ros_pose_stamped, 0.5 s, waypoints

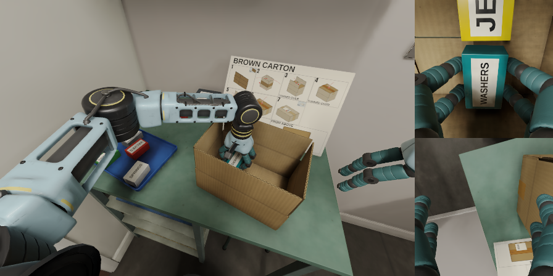R 353 -231 239, 0 0 -100, 23 97 0, 112, tips 18 -66 131, 19 66 131, -19 66 131, -19 -66 131. L 498 44 39, 0 0 -100, 23 97 0, 40, tips 18 29 131, 19 -28 131, -19 -28 131, -19 29 131. Base. Head 18 46. Camera 131 24 514, 66 22 -72, 31 -95 0
right_pose: {position: {x: 0.3534, y: -0.2306, z: 0.2388}, orientation: {x: -0.114, y: -0.993, z: 0.001, w: 0.000}}
right_gripper: {position: 0.1117}
right_thumb: {thumb_x: 0.0181, thumb_y: -0.0663, thumb_z: 0.1314}
right_index: {index_x: 0.0186, index_y: 0.0659, index_z: 0.1314}
right_middle: {middle_x: -0.0186, middle_y: 0.0660, middle_z: 0.1313}
right_ring: {ring_x: -0.0186, ring_y: -0.0660, ring_z: 0.1314}
left_pose: {position: {x: 0.4982, y: 0.0436, z: 0.0385}, orientation: {x: -0.118, y: -0.993, z: -0.002, w: 0.000}}
left_gripper: {position: 0.0403}
left_thumb: {thumb_x: 0.0181, thumb_y: 0.0290, thumb_z: 0.1306}
left_index: {index_x: 0.0186, index_y: -0.0275, index_z: 0.1309}
left_middle: {middle_x: -0.0186, middle_y: -0.0280, middle_z: 0.1308}
left_ring: {ring_x: -0.0186, ring_y: 0.0286, ring_z: 0.1308}
base: {forward: 0.0000, left: 0.0000, turn_left: 0.000}
head: {pan: 0.317, tilt: 0.795}

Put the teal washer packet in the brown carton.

right_pose: {position: {x: 0.3535, y: -0.2308, z: 0.2387}, orientation: {x: -0.114, y: -0.993, z: 0.002, w: 0.000}}
right_thumb: {thumb_x: 0.0182, thumb_y: -0.0663, thumb_z: 0.1314}
right_index: {index_x: 0.0186, index_y: 0.0658, index_z: 0.1315}
right_middle: {middle_x: -0.0186, middle_y: 0.0659, middle_z: 0.1313}
right_ring: {ring_x: -0.0186, ring_y: -0.0660, ring_z: 0.1315}
left_pose: {position: {x: 0.4984, y: 0.0450, z: 0.0390}, orientation: {x: -0.118, y: -0.993, z: -0.003, w: 0.000}}
left_gripper: {position: 0.0402}
left_thumb: {thumb_x: 0.0181, thumb_y: 0.0296, thumb_z: 0.1306}
left_index: {index_x: 0.0186, index_y: -0.0291, index_z: 0.1309}
left_middle: {middle_x: -0.0186, middle_y: -0.0296, middle_z: 0.1308}
left_ring: {ring_x: -0.0186, ring_y: 0.0291, ring_z: 0.1308}
base: {forward: 0.0001, left: 0.0002, turn_left: 0.000}
